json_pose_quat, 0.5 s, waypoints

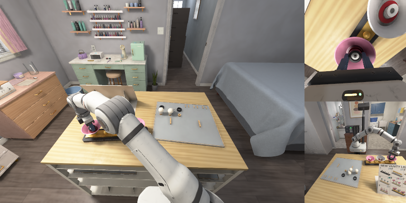R 462 562 920, 0 -1 -100, -69 -73 1, 41. Base. Camera 9 153 1514, 78 2 -63, 3 -100 0
{"arm": {"position": [0.462, 0.562, 0.920], "rotation": [0.004, 0.929, -0.370, 0.003], "gripper": 0.041}, "base": [0.000, 0.000, 0.000]}

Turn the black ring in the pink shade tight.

{"arm": {"position": [0.463, 0.562, 0.920], "rotation": [0.002, 0.595, -0.804, 0.005], "gripper": 0.037}}
